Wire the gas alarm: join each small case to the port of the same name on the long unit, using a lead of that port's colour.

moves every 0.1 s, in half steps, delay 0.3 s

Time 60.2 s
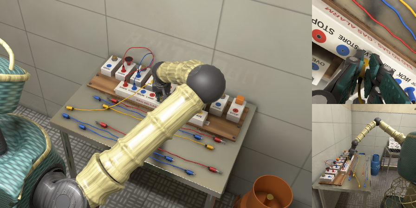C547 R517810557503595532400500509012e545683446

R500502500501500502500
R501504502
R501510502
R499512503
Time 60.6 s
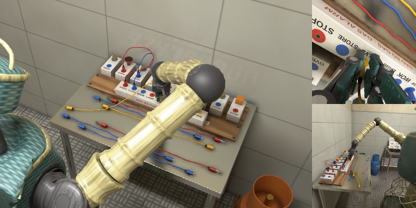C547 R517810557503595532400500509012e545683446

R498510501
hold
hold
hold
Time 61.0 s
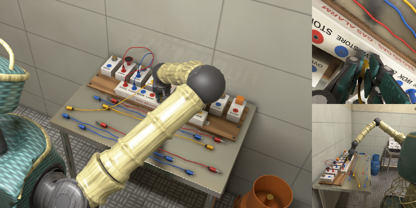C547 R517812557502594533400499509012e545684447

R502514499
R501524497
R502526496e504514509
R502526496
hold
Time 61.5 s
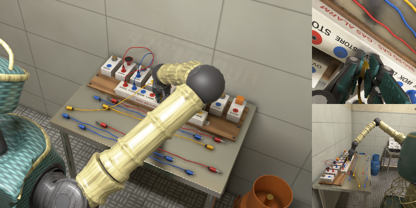C547 R517813557502594534400499509012e545685447

R502522496
R502510499
R500500500
R500498500
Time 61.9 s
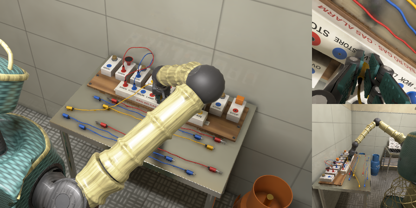C547 R517814557503594535400499509012e545685447

hold
hold
R502498499500500500510
hold
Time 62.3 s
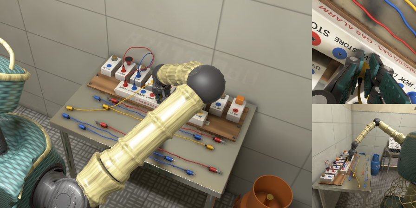C547 R517814558502594533400499509012e545685447

hold
hold
R496492498
R497476492
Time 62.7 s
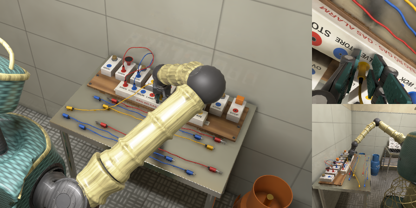C547 R517813557502594533400499509023e545685447

R498448482500500500507e504476466
R498418471e507462445
R490396463497504502500e509456432
R478384462494508509500e507458431
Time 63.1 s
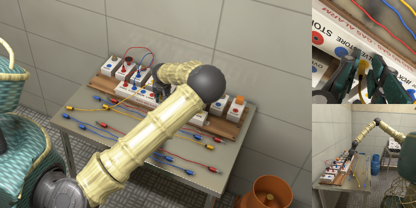C547 R517808556502594533400499509027e545682444

R453394464488514515500e502466448
R419418471482520524500
R394450483477526531500
R380478495473532536500e482504538
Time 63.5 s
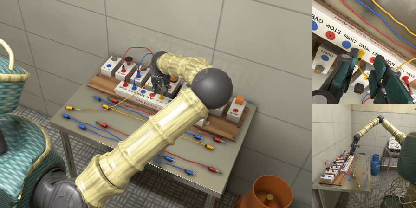C547 R512785548499596529401494515030e547673430

R377500501470534538500e485520555
R380514506471534540500e491534560
R384520509471538543500e499546560
R388522511469538544500e502554558
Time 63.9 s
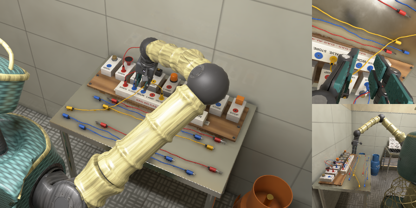C547 R489779545481597514411477539030e543672436

R391522511467538545500e504560557
R392524513469540544500e508564549
R392524513470540546500
R392524510468540547500
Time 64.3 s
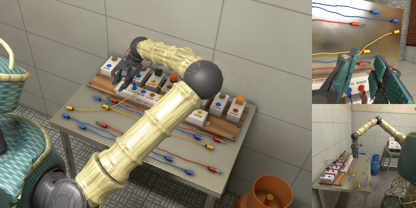C547 R465783547454589501435465568030e542682448

R395526511468540547500
R392528510470540546500e516594540
R391534511471540543500e517600537
R392542510471538543500
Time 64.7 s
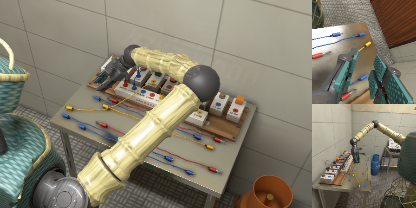C547 R442788549429570500469468590030e544696458

R401558509473536539500
R413578506476532537500
R434592505480528532500e504644528
R460604505485522524500
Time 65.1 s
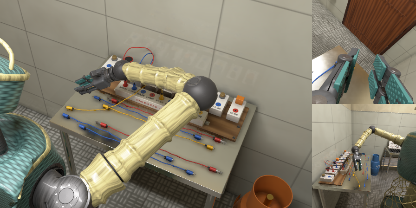C547 R420797551413548509502485599030e545718466

R479596504489516517500
R491572501
R497540499
hold
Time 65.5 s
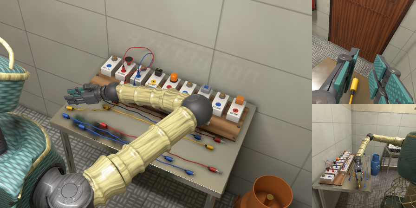C547 R410816552407533518519499598030e546745470

hold
hold
hold
R498502501500500500489
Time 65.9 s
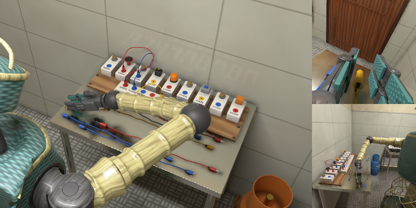C547 R410821552407532519520500598030e546750470

R498506501
R498510501499498498500
R498510501
R498510501
R499512498
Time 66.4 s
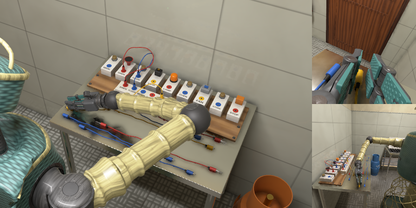C547 R410822552407533519520500598019e546750471

R499512498
R500510500
R498510501
R500512500
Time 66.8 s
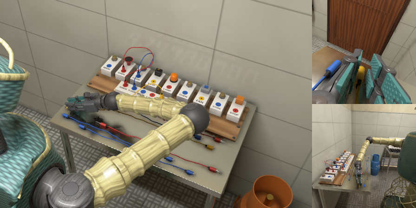C547 R409825552407533519520500598019e545752471

R500512500
R500500500
hold
hold
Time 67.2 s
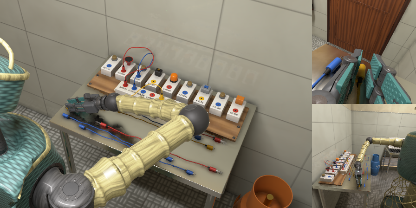C547 R409826552407532519520500598018e545753471

hold
hold
hold
R500500500500500500481
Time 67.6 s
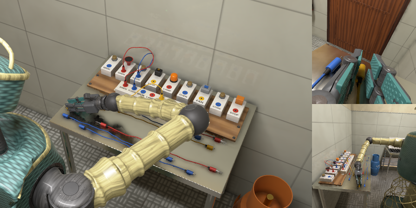C547 R409826552407533519520500598019e545753471

hold
hold
hold
R500492500
R504478499
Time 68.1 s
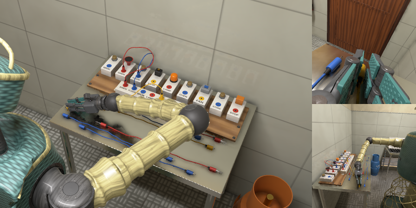C547 R409826552407533519520500598013e545753471

R512452497501498497500
R523422495503494491500
R533406495505490482500e502372489
R541408497507488474500e493354485
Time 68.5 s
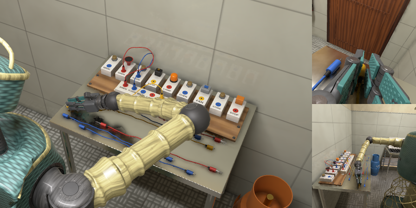C547 R411821552407533518519500598013e546748471

R547414496508486471500
R556424497508484468500
R564432499509482463500
R575438501511478457500
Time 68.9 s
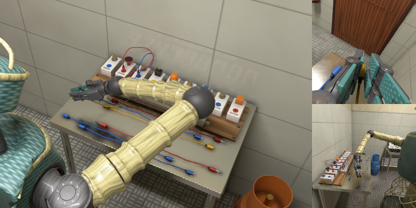C547 R419802551413547514511492599013e545719467

R588444503513476451500
R596452509515474445500
R600460518515474442500e421380482
R602470529515474442500e418400491
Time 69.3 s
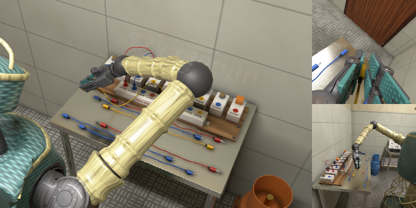C547 R435789551428569507492482598013e536688461

R603478541517474441500e412416500
R601484549516474440500e407430511
R598490556516474440500
R598494563516474444500
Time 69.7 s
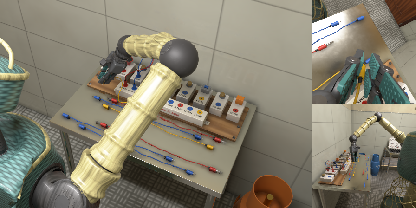C547 R457782557460591506466479592013e520666458

R600500569516476447500
R602506572515478450500e427492538
R603514574513480454500e440508544
R596534571511484462500e452524550
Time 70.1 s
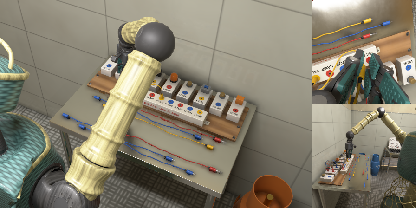C547 R478781570496599513443487581013e503658463

R582566561509488473500e469544558
R562592548507492481500e483558559
R538606530
R519598514
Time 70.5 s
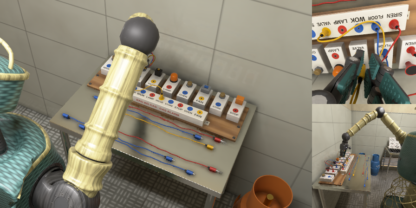C547 R498789584520596521431498573013e494664474

R505570504
R500540500
R499516498
hold
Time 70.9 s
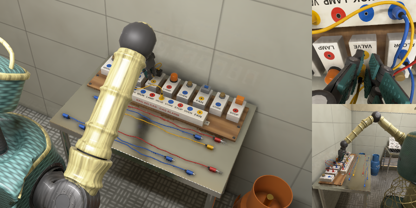C547 R503808589523594523430500571013e493675483

hold
R500506500
R502510499
R502514499
R500514500
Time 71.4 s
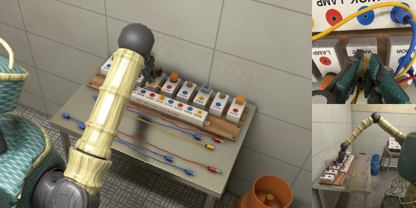C547 R503810589523594523430500571013e492676484

R500510500
hold
hold
R499516498
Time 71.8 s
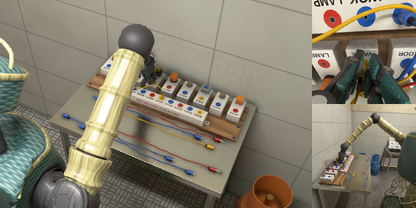C547 R503812589524594524430500571013e492677485

R501526497
R501530497e505516508
R501530497e510518508
R502526496
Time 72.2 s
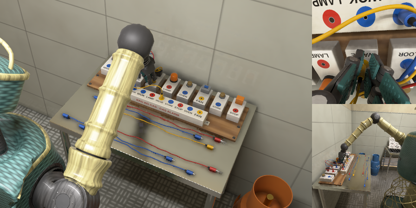C547 R503813588524594524430499571013e491677486

R501524497
R502512499
R500500500
R500498500
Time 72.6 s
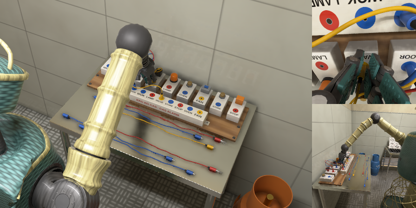C547 R503814588525593526430499571013e490678486

hold
hold
R499498498500500500510
hold
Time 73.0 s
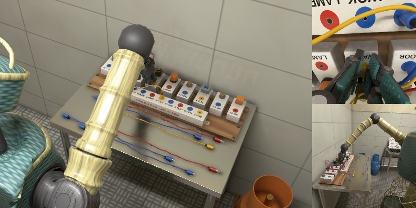C547 R503814589523594524430500571013e492678486

hold
hold
R497492499
R494478494
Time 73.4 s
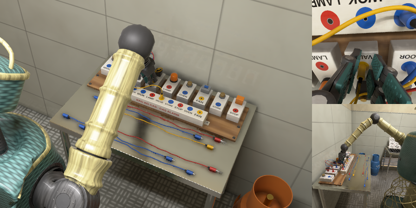C547 R503814588523594524430500571023e492678486

R487450487500500500507
R480418480e497446462
R477394472494498499500e504436447
R479386464489492498500e512436442
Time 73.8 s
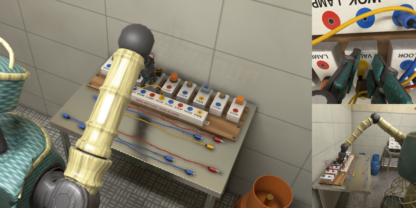C547 R503811588523594524430500571023e491674483

R495394448479482497500
R519412430468474495500
R544440417459468496500
R561470410453464494500e556498461
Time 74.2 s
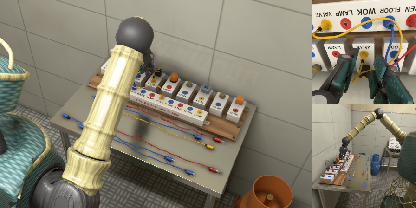C547 R498789581524595520427504568030e493660471

R569494412450462492500e550510477
R573508417449460491500e537518495
R572514424446458490500e525520505
R570518428446458490500e516524514
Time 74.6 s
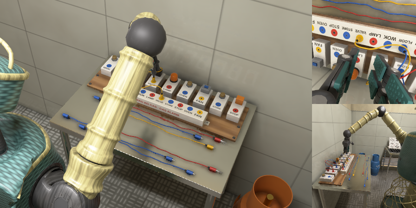C547 R508777563526597498414524544030e504658462

R571520430446458490500e509524518
R571520433446456490500e505522518
R569520434446456490500e500520522
R569522434445456488500e495520522
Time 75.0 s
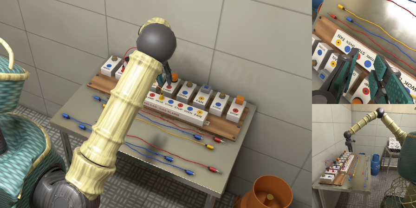C547 R523780548537589472408540504030e508662463

R567524435445456488500e495518522
R567526435446456490500e494518520
R566536436446458490500e493522526
R561554439447458489500e492534536
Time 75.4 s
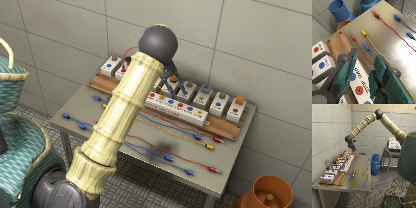C547 R538784533555571456417538459030e509666467

R551576450450460489500e491550549
R540598462454462492500e489570560
R527608475461468492500e488582565
R516608487470476494500e489588564
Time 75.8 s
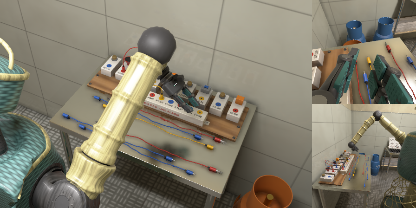C547 R552793520574549453438521424030e508672474

R507592496481484496500e493578552
R502566499
R500534500
R499514498
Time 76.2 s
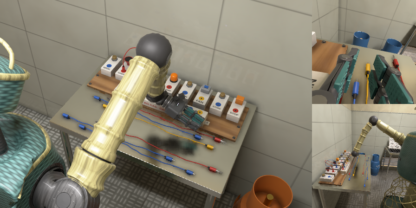C547 R557815516585533459456501410030e506690486

hold
hold
hold
R500500500500498500489
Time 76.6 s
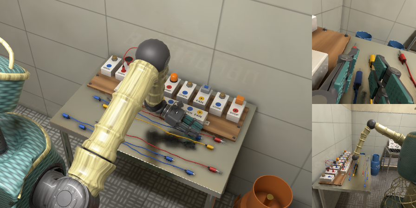C547 R557822516586532460457500410030e505693488

R500504500
R498508501
R498512501
R498512501
R500510500
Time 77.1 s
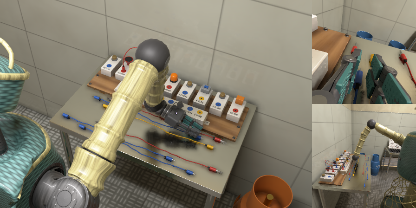C547 R557823516586532461458501409019e505694489

R500510500
R500510500
R498510501
R498510501
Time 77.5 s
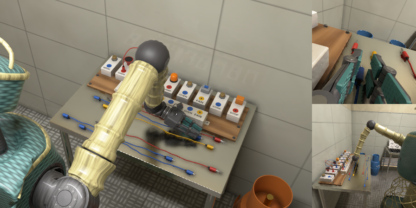C547 R557825516586532460458500409019e505696490

R500512500e506510501
R500500500e502498499
hold
hold
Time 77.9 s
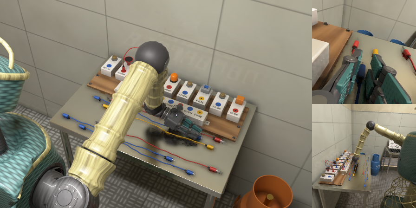C547 R557827516586532460458500409019e505698490

hold
hold
hold
R500500500500500500481
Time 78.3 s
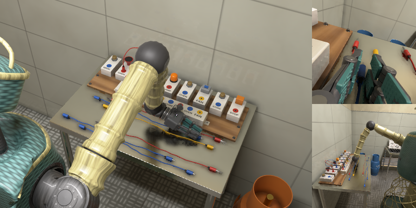C547 R557827516586532461458500409019e505697490

hold
hold
hold
R497492502
R492476503
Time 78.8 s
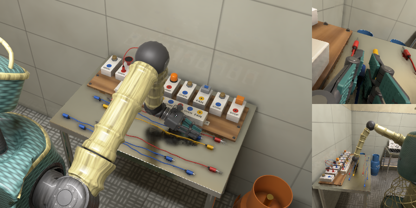C547 R557827516586532460458500409013e505697490

R486458504506504506500
R479438504520514513500e519430452
R478432500535524520500e545416426
R482440495549532528500e567416404
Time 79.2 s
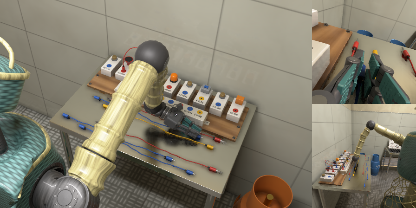C547 R556824516586533461458500409012e504693489

R483450492557538532500e580422388
R480460491558540534500e585436378
R477468491558540534500e586450375
R472476490559540536500e585462371
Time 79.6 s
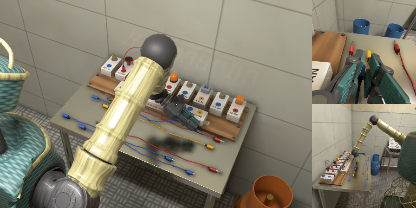C547 R552811516571557459441517421012e516675470

R471484495559538536500e582476373
R471492507559538536500e579494379
R477498520559540536500e577512388
R490506533559540536500e577528398
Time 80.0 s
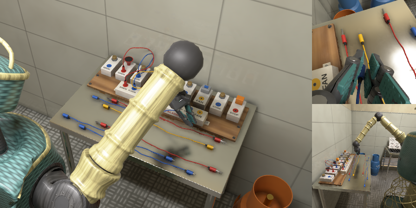C547 R546804515543587474416526452012e533666444

R504512543560538533500e574540409
R514516551560538533500e569548422
R521518562550532529500
R532516582528518518500
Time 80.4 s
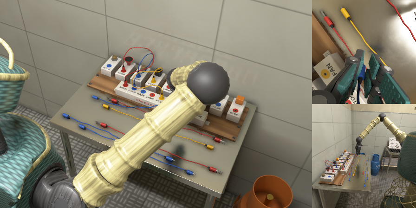C547 R543804520516599506402516488012e548671423

R534514585512508507500e515546538
R525512565e507534536
R516506535e503518522
R508500512502500499500e499506510
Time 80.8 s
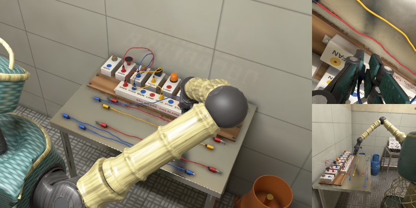C547 R548807535503595531400500509012e556681422

Re499502503
hold
hold
hold
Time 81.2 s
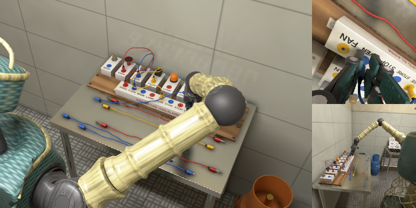C547 R551808541503595532400500510012e556684425

R497500499
R498504501501500502500
R498510501
R500514500
